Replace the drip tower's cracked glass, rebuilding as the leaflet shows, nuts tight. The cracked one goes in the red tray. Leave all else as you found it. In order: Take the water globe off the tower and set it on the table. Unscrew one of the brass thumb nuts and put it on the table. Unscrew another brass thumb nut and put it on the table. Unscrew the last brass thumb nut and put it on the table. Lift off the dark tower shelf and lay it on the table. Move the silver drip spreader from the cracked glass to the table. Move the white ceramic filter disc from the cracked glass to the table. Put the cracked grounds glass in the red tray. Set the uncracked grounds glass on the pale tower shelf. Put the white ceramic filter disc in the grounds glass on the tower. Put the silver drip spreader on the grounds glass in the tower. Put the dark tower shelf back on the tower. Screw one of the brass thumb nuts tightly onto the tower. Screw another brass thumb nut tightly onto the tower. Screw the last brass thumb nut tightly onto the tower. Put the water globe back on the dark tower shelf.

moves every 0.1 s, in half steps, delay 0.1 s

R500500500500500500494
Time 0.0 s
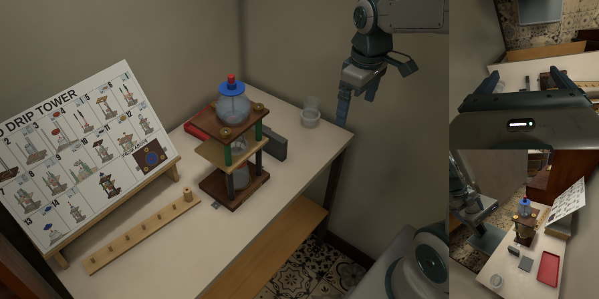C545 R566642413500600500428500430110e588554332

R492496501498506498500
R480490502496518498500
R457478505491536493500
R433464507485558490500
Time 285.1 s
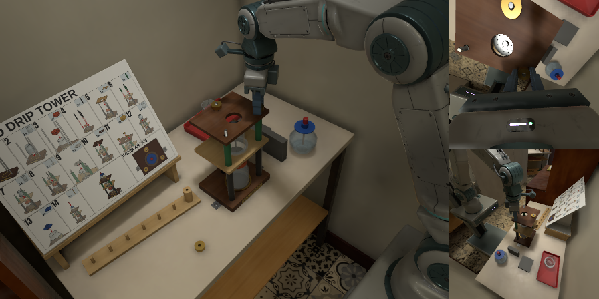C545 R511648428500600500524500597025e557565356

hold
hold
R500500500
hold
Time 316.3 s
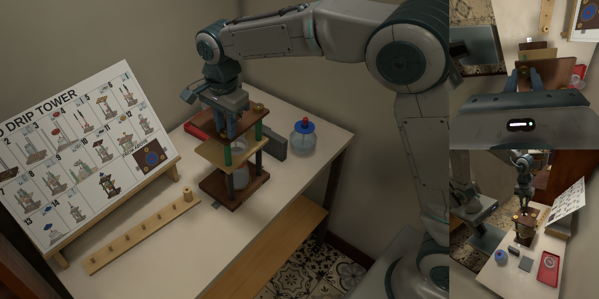C545 R491648406500600501435499576026e555564350

R500500496498618498500
R500500498498618498500
R500500498498612500500
R500500498498586500500
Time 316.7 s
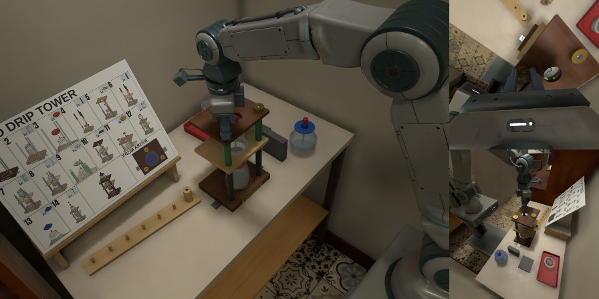C545 R491648406500600501512499599026e553564347

R500500498498558500500
R500500498498542500500
R500500500496538500500e483504488
R502502500496536500500e459512467
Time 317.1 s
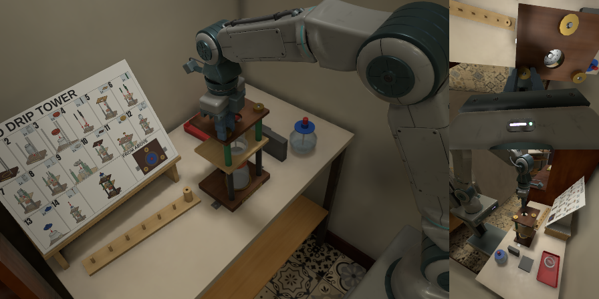C545 R491648406500600501557499582026e551564346

R502504500496536500500e439522449
R500502500498526500500e449520456
hold
hold
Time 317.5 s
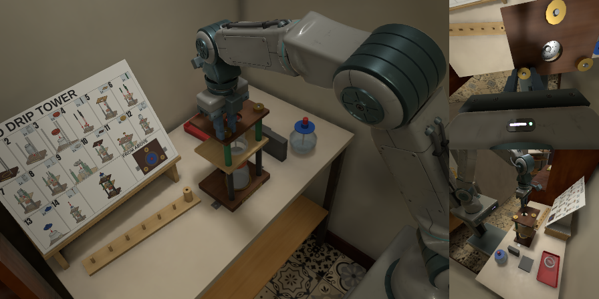C545 R491647406500600500575500567026e542567337

hold
R500502500500500500511
hold
hold
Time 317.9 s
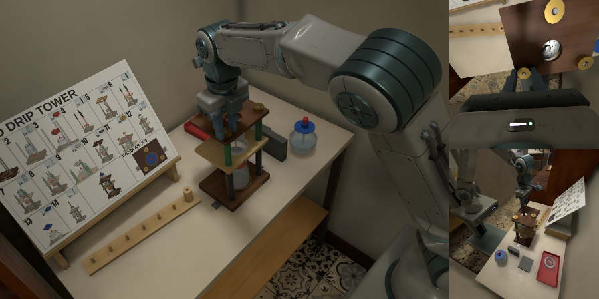C545 R491648406500600500575500566037e542567337

hold
R502500500500486500500
R500500500500446500500
R500498500500406502500
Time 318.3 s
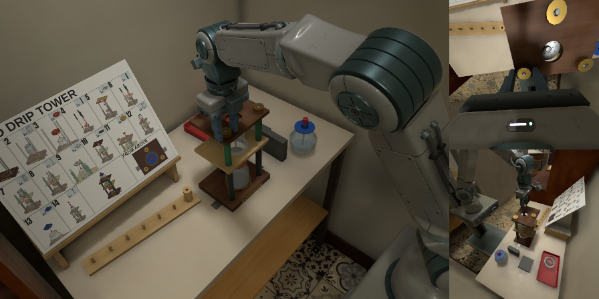C545 R491648406500600500570500571037e542567337

R500498502500386502500
R502500500500382502500
R500500500500382500500
R500500500500382500500
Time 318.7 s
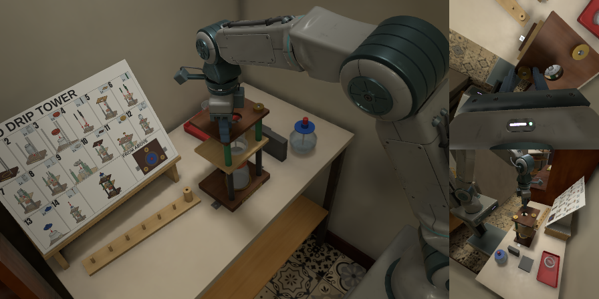C545 R491648406500600500510500600037e546566341

R500500500500382502500
R500498500500382502500
R500498500500382502500
R500500500500382502500
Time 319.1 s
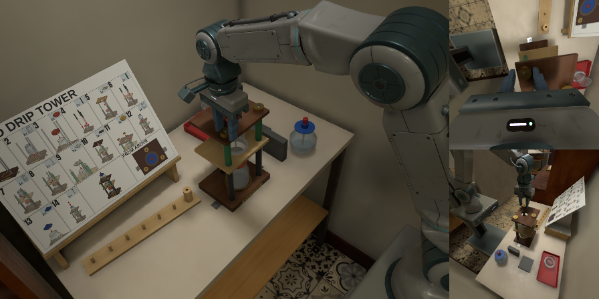C545 R491648406500600500426500567037e549565344

R500500500500382502500
R500500500502382500500
R498500500502382500500
R500500500500382500500
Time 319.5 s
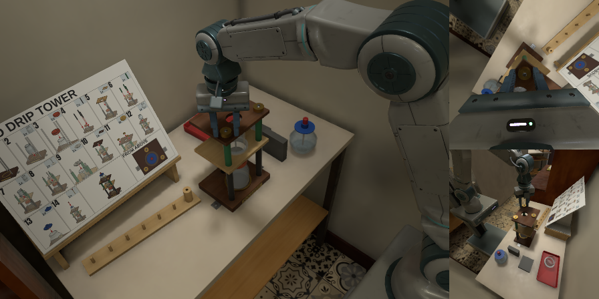C545 R490648406500600501400500490037e552564347

R502498502500382500500
R500500500500384502500
R498500500500384502500
R500500500500382500500
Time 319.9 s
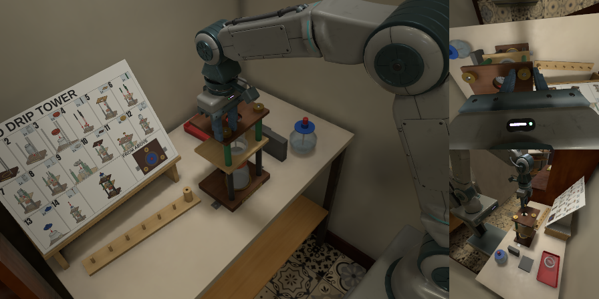C545 R490648406500600500440500420037e554564350

R500500500500382500500
R500500500500382500500
R500500500500382500500
R500500500500382500500
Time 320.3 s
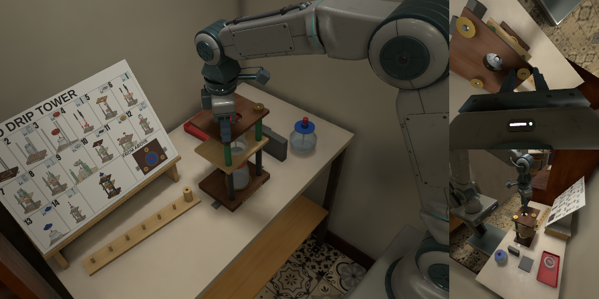C545 R490648406500600500518500402037e556564352

R500500500500382502500
R500500500500382502500
R500500500500382500500
R500500500500382500500
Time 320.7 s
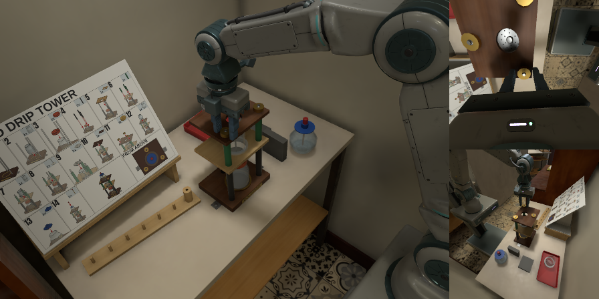C545 R490648406499600500579500439037e559564355

R500500500500382500500e507502507
R500500500500382502500
R500500498500382502500
R500500500500392500500
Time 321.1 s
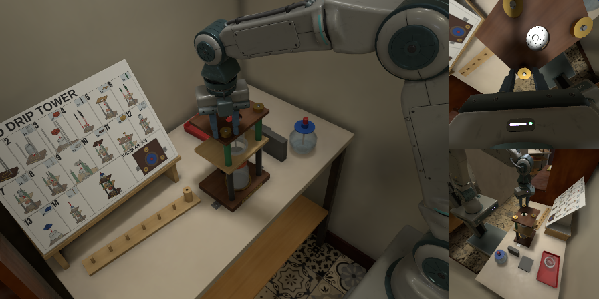C545 R490648406500600500596500527037e560564357

R502500502500420500500
R498500500500448500500
R500500500500460500500
R500500500500462500500e517506526
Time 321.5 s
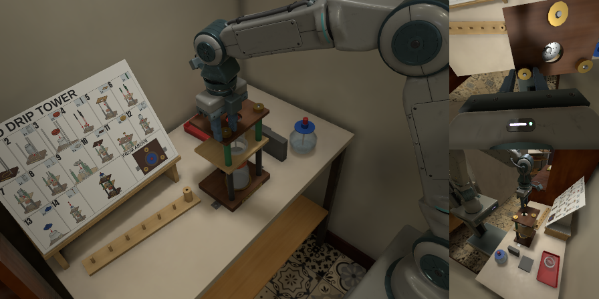C545 R490648406500600500570500572037e562565360

R500502500500462500500e536514556
R502500502500466500500e546522572
R502498502500478500500
Re514508520
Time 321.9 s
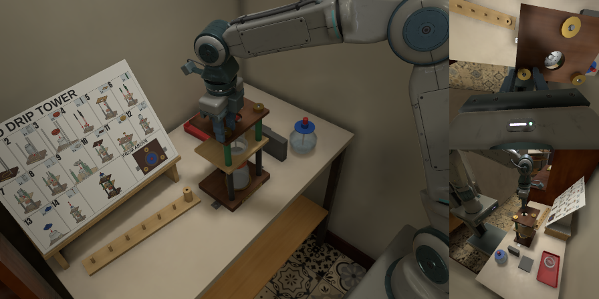C545 R490648406501600500550500587037e567567369

hold
hold
R500500500500500500463
hold
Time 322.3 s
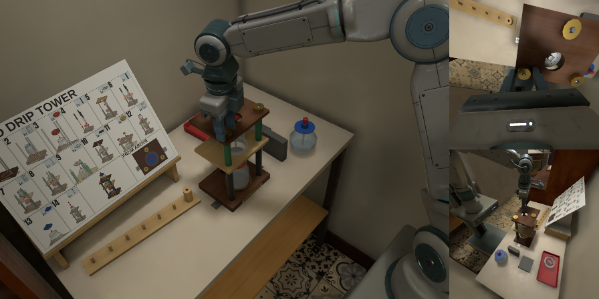C545 R490648406500600500548500588031e569568371

hold
hold
R500500500500508500500
R500500500500546500500
R500500500500588500500
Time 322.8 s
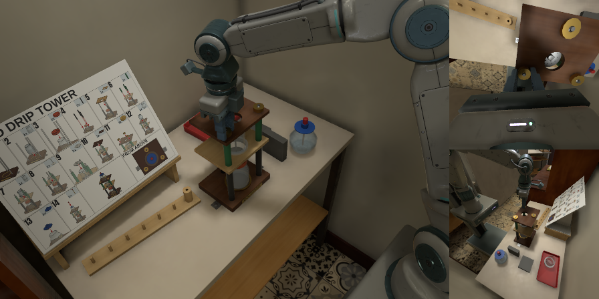C545 R490648406500600500552500585027e569568371

R500500500500610500500
R500500500500614500500
R500500500502616500500
R500500498502616500500
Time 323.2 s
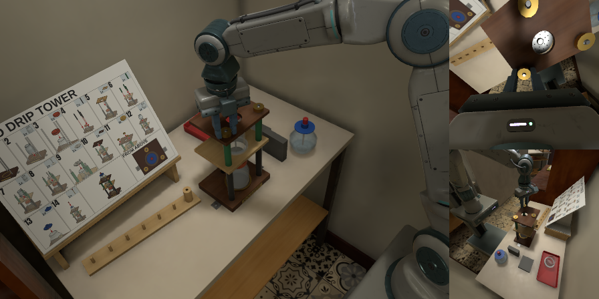C545 R490648406500600499597500526027e566567367

R500500498502616500500
R500500498500616500500
R500500500500614500500
R500500500500614500500
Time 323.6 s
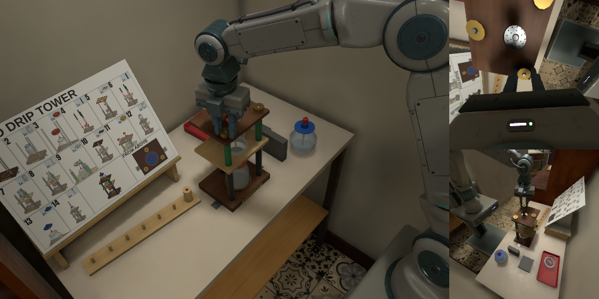C545 R490648406500600500590500456027e564565363

R500498498500616500500
R500498498500616500500
R500498498500616498500
R500498498500616498500
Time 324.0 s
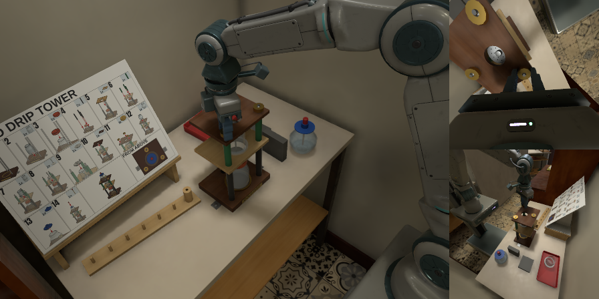C545 R490648406499600500530500405027e562564359

R500498498500616498500
R502498498500616500500
R502498498500616500500
R502498498500616498500
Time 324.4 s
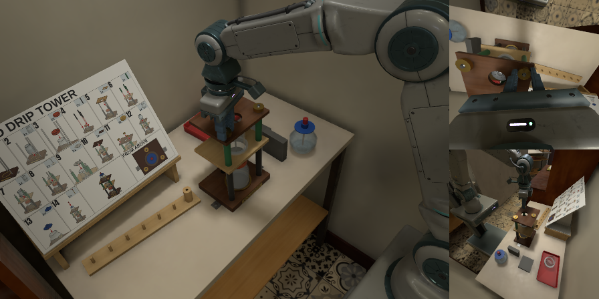C545 R490648406500600500451500413027e560564356

R502498498500614498500
R502498498498614498500
R502498498498616498500
R502498498498616498500
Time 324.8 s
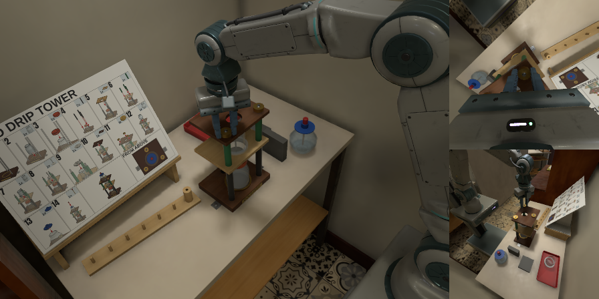C545 R490648406500600500401500485027e558564354

R502498498498616498500
R502498498498614498500
R502498498498608498500
R502498498498598498500
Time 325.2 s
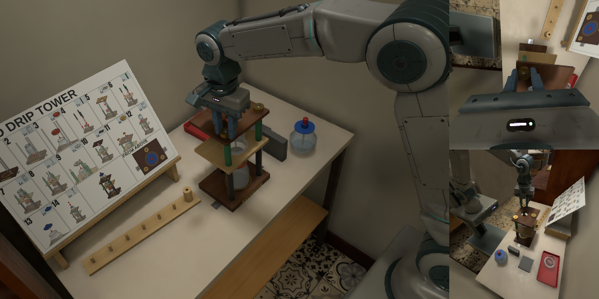C545 R490648406500600501421499561027e556564351

R502498498498588498500
R502498498498578498500
R502498498498566500500
R502498498498554500500
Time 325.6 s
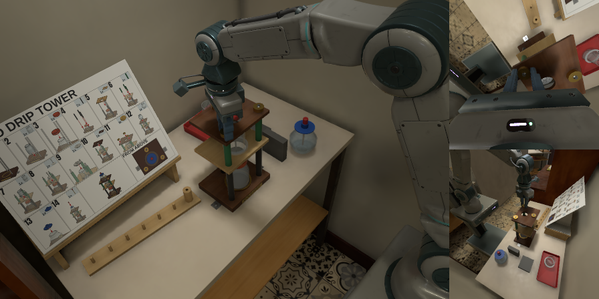C545 R490648406500600501463499593027e554564349

R502498498498532500500
R502498498498514500500
hold
hold
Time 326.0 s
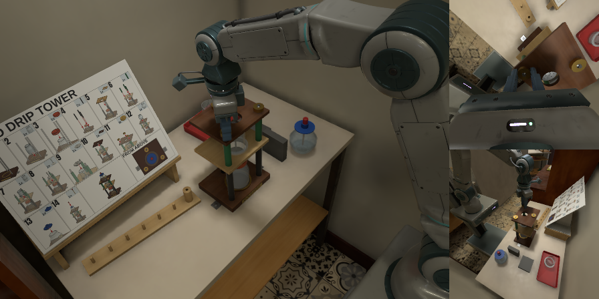C545 R490648406500600501486499599027e553564348

R502498498498504500511
hold
hold
hold
hold
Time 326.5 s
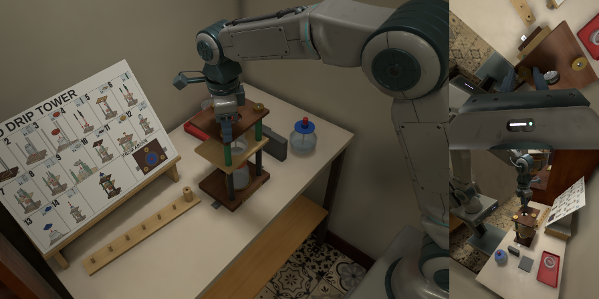C545 R491648406500600500488500599038e553564348

hold
R500486500
R502470502
R515456512500498502500
R529454525499498506500
